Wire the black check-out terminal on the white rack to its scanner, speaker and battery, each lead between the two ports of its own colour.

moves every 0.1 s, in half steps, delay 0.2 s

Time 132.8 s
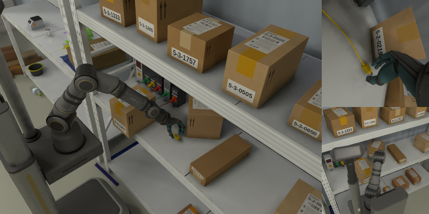C541 R519747485518595473583500556031t513517604i520561605m505562605e431653470

R493512494
hold
hold
hold
R502504501
R503504503i501501501
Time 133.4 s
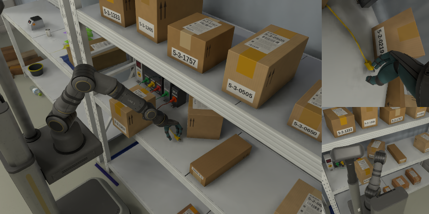C541 R517748484519595473582500557032t513517604i520561605m505562605e430652468

R509504506
R511502507
R514504510
R514504510i501505501
R514506510
R513506507i501503500
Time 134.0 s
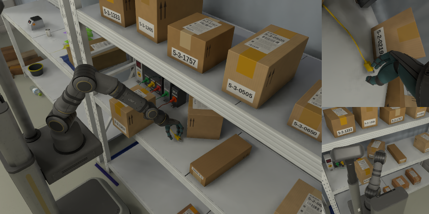C541 R518748485519595473582500557030t513517604i520559605m505562605e431652468

R512502509
R511498507
R509494506i500499500
R505492503i499498500
R503492503
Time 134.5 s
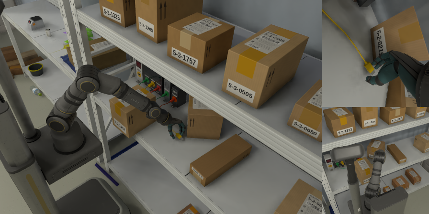C541 R521749487518595473582500557033t513517604i521564606m505562605e433654470

hold
hold
hold
R503502505500496500500
R505502512500492500500
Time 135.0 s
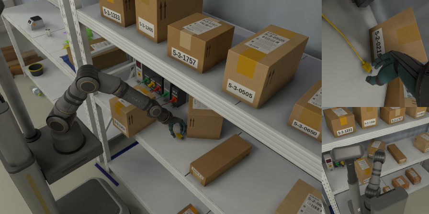C541 R522748487518595473582500557032t513517604i520562606m505562605e433654470

R506506518500490500500
R505510520500490500500
R504518516
R504522507500496500500
R501524504
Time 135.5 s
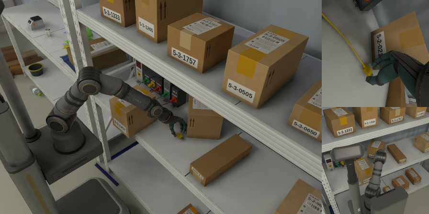C541 R523749490520595474579500562032t513517604i520562606m505562605e435656468

R502518501
R499512502
R500506500
hold
hold
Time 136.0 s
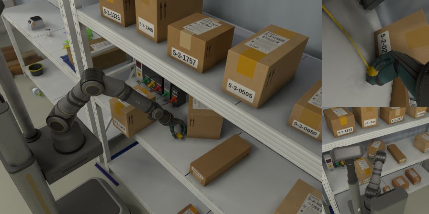C541 R523753491520595474578500562032t513517604i520562606m505562605e437657469

Rt500505500i500494500m500495500
hold
Ri500494500m500495500
Rt500504500i500493500m500495500
Rt500504500i500493500m500495500
Rt500504500i500493499m500495500
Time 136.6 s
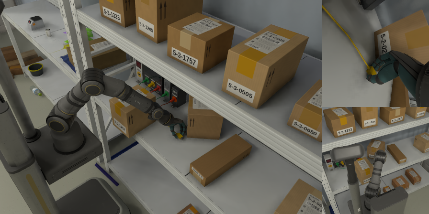C541 R523753491521595475578500562023t513522604i519557606m505557605e437657469

Rt500504500i500492499m500495500
Rt500503499i500496499m500498499
Rt501511497i500494498m500496498
Rt502518494i499492497m500493496
R498496499t502520493i499491496m499492496
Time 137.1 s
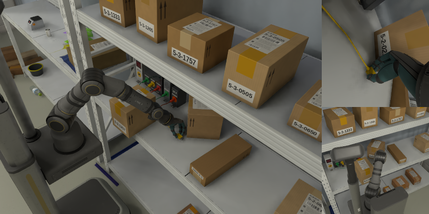C541 R523753491521595475578500562015t513524605i520551606m505552605e437657469

R498486499t502520493i498490496m499491496
R496472501499494502500t502517495i498491497m499493497
R492460508499486502500t501513496i498492498m500494498
R487454517499474504500
R484452531497462503500
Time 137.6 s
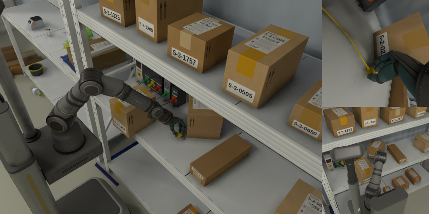C541 R522749491520595475576501565014t513525604i520551605m505552605e435656466

R481450540497450505500t502514496
R477448548496442507500t502516495i499491497m499493497
R476446552498438508500t502518494i499490496m499492496
R477448556498436508500t502519493i499489496m499491496
R474450557498436508500
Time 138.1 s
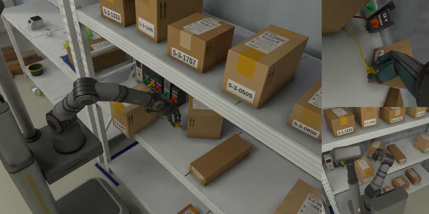C541 R518739499524595480551505586014t513525604i520551606m505552605e433657455

R471456561498436508500
R465466569500440508500
R458476580504442507500t502516495i498491497m500493497
R451486591506446508500t502514496i498493498m500494498
R445494597506450508500e538534520
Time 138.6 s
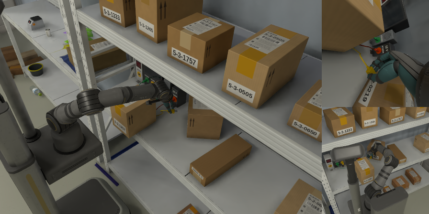C541 R511729515526596492501508600014t513525604i521551605m505551605e439665448

R440500602506454508500
R437500603505458505500
R437500603505462503500
R435500603506464502500
R435500603506464502500
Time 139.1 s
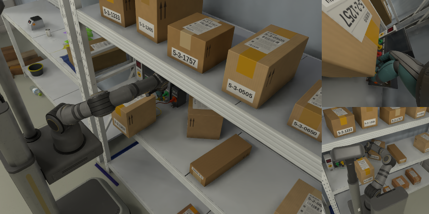C541 R499728536522597504468503595014t513525604i520551606m505552605e445671453

R435500603506464502500
R437500603506464502500
R437500603506466502500
R436502601506468500500
R434504600504472499500t502516495i498491497m500493497
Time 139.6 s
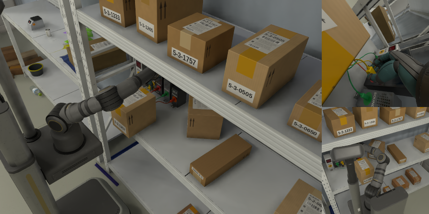C541 R485728559518597514443499582014t513525604i520551606m505552605e451675466

R433508598505480497500t503518494i498490496m500492496e502520571
R431512597503490495500t503520493i498489496m500491496e495512565
R429518595504500493500
R428522593504506491500t502517495i499491497m499493497
R436530584506508491500t502519494i499490497
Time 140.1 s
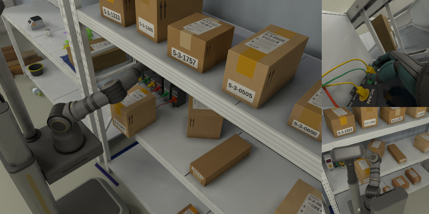C541 R470730582518597519430498572014t513525604i520551605m506551605e453679482

R448536571506508493500t503520493m499492496
R467538553503506495500i498489496
R483538535
R495532519501502498500t502517495i498490497m500493498
R501520511t502514496i499492497m500495498
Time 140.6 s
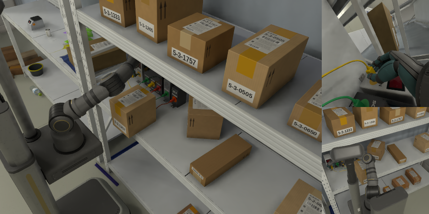C541 R458739599524595521434500575014t513525604i520551606m505551605e449680496

R504510507
hold
hold
hold
hold
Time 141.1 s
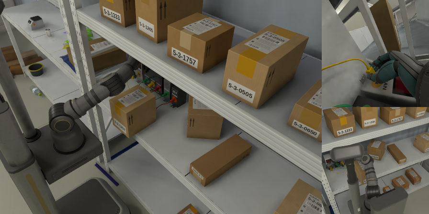C541 R459741601524595521435500576014t513525604i520551606m505552605e449682498

hold
hold
R502498499
hold
hold
R500498500
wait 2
R504498501502502501500
R509498504504502501500
R511498507504502501500
R513500507504502501500
R509500506
